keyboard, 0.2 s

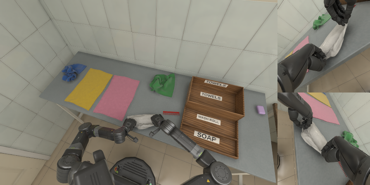R 48 954 323, 0 100 0, -48 0 88, 0, tips 15 50 120, 17 58 126, 3 55 125, -12 49 122, -27 52 109. L -115 997 327, 6 99 14, -40 15 -90, 0, tips 16 -47 120, 21 -58 124, 4 -56 123, -12 -58 122, -28 -60 109. Base. Camera 1010, -6 84 54, 100 7 0

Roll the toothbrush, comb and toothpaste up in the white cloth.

L> w2 thumb 0 -7 -5 index -1 5 -2 middle 0 3 -1 ring 0 2 0 little 0 1 0
